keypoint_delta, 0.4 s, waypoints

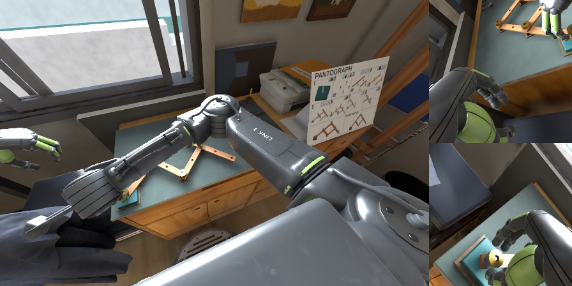R -285 443 162, 0 100 1, -64 0 77, 33, tips 15 23 124, 24 70 125, 6 71 125, -10 43 59, -22 41 53. L -503 367 225, 0 100 0, -75 0 -66, 33, tips 15 -23 124, 23 -71 126, 6 -70 125, -10 -40 66, -21 -39 59. Base. Head -21 51. Camera 502, 0 78 63, 100 0 0

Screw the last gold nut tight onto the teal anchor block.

R499500499516500538487500462t500500500i499501500m500500500r501496504l500499504 L500501500503500503497500497t500500500i500500500m500499500r500500500l501500499 E501500
